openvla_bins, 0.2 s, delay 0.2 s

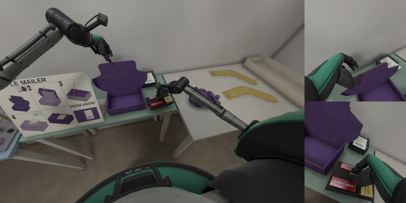R 42 -29 662, -26 64 72, -23 -77 60, 0, tips 14 37 124, 25 49 125, 5 52 125, -10 40 60, -21 39 54. L -215 -221 509, 22 46 86, 22 84 -50, 29, tips 15 -25 124, 24 -68 126, 6 -69 125, -10 -40 66, -21 -39 59. Base. Camera 577, 1 -61 -79

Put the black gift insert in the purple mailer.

128 127 127 128 128 128 1 128 128 128 128 128 128 128 128 128 128 128 128 128 128 128 128 128 128 128 128 128 76 128 128 128 128 128 128 128 128 128 128 128 128 128 128 128 128 128 128
